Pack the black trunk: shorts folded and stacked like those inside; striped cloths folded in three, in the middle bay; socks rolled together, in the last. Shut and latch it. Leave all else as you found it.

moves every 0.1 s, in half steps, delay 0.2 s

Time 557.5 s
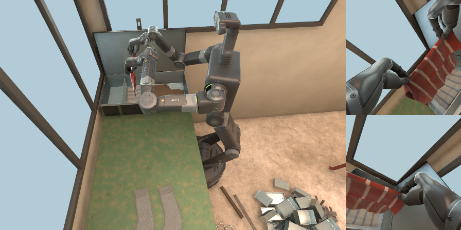C550 R426687547469595502405469507000t516540625i522550626m507550626r487547622l473549610e514707557 L430687497470595508591531472000t519458625i522445627m508449625r487453622l473451610e470672410

hold
hold
hold
hold
hold
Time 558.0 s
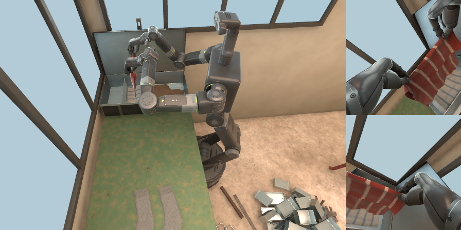C550 R426687547469595502405469507000t516540625i522550626m507550626r487547622l473549610e514707557 L430687497470595508591531473000t519458625i522445627m508449625r487453622l473451610e470672410

hold
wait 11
R503504510 L504506511
R503514522500498497500 L505514522500498497500
R503528535499498494500 L507528536499498494500
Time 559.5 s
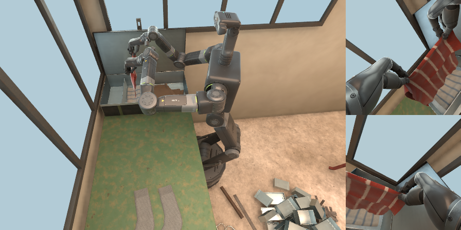C550 R426687547469595502405469507000t516540625i522550626m507550626r487547622l473549610e514707557 L430687497470595508591531473000t520458625i522445627m508449625r487453622l473451610e470672410

R503538541499498492500 L508536542498498493500
R504546534499498492500 L509546537498498493500
R504550524501498493500 L507550526499498492500
R504556514501498493500 L506556515499498492500
